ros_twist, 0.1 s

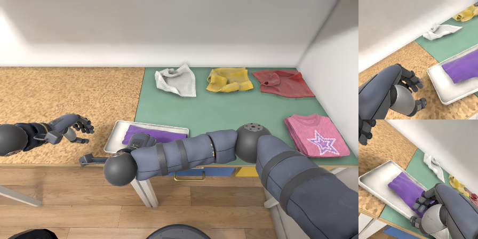R 396 162 852, 14 0 -99, 99 -1 14, 16, tips 15 32 124, 21 62 126, 4 62 125, -13 62 122, -27 65 110. L 425 353 891, 13 -23 -96, -99 3 -14, 21, tips 15 -29 124, 21 -65 125, 4 -65 125, -13 -65 121, -27 -66 109. Base. Head 5 52. Camera 125 7 1401, 61 5 -79, 9 -100 0

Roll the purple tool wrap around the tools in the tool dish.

right_twist: {linear: {x: 0.005, y: -0.003, z: -0.054}, angular: {x: -0.03, y: -0.14, z: 0.00}}
right_gripper: {position: 0.016}
right_thumb: {thumb_x: 0.000, thumb_y: 0.000, thumb_z: 0.000}
right_index: {index_x: 0.000, index_y: 0.000, index_z: 0.000}
right_middle: {middle_x: 0.000, middle_y: 0.000, middle_z: 0.000}
right_ring: {ring_x: 0.000, ring_y: 0.000, ring_z: 0.000}
right_little: {little_x: 0.000, little_y: 0.000, little_z: 0.000}
left_twist: {linear: {x: 0.000, y: 0.000, z: 0.000}, angular: {x: 0.00, y: 0.00, z: 0.00}}
left_gripper: {position: 0.021}
left_thumb: {thumb_x: 0.000, thumb_y: 0.000, thumb_z: 0.000}
left_index: {index_x: 0.000, index_y: 0.000, index_z: 0.000}
left_middle: {middle_x: 0.000, middle_y: 0.000, middle_z: 0.000}
left_ring: {ring_x: 0.000, ring_y: 0.000, ring_z: 0.000}
left_little: {little_x: 0.000, little_y: 0.000, little_z: 0.000}
cmd_vel: {linear: {x: 0.000, y: 0.000}, angular: {z: 0.00}}
head: {pan: 0.00, tilt: 0.00}
